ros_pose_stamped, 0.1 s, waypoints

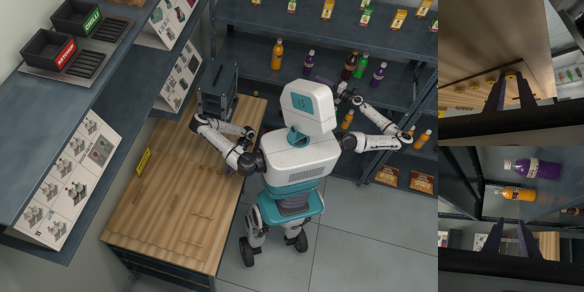R 523 -327 266, 86 50 -8, -8 -2 -100, 32. L 198 284 27, -44 55 -71, -78 -62 0, 24. Base. Camera -700 553 1727, 53 -13 -83, -25 -97 -1
right_pose: {position: {x: 0.5228, y: -0.3271, z: 0.2664}, orientation: {x: -0.634, y: 0.374, z: -0.330, w: 0.591}}
right_gripper: {position: 0.0317}
left_pose: {position: {x: 0.1976, y: 0.2838, z: 0.0272}, orientation: {x: -0.832, y: 0.403, z: 0.343, w: 0.166}}
left_gripper: {position: 0.0243}
base: {forward: 0.0000, left: 0.0000, turn_left: 0.000}

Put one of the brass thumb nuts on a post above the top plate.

right_pose: {position: {x: 0.5227, y: -0.3271, z: 0.2664}, orientation: {x: -0.635, y: 0.372, z: -0.332, w: 0.590}}
left_pose: {position: {x: 0.2058, y: 0.2821, z: 0.0527}, orientation: {x: -0.833, y: 0.402, z: 0.343, w: 0.164}}
left_gripper: {position: 0.0000}
